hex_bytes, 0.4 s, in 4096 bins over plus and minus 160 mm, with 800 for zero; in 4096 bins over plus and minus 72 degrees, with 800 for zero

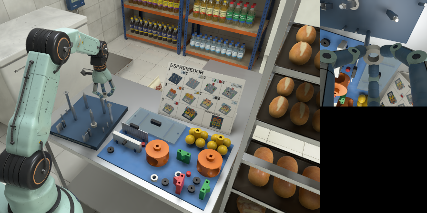R -273 810 1019, 0 100 0, 64 0 77, 24, tips 0 -21 145, 17 10 145, -17 10 144. Base. Camera 1022, 0 66 75, 100 -1 0

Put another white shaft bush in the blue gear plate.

A968CD94E8077FF808EEC800800800800800800800800800800800800
